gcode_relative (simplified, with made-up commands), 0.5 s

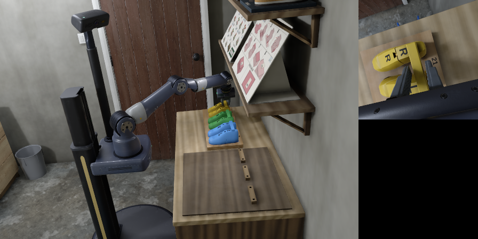R 650 428 92, 0 39 -92, 100 -1 0, 29. Base. Camera 438 -1531 1005, -5 89 -45, 99 0 -10

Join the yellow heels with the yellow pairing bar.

G91 G1 X-5.9 Y0.5 Z35.2
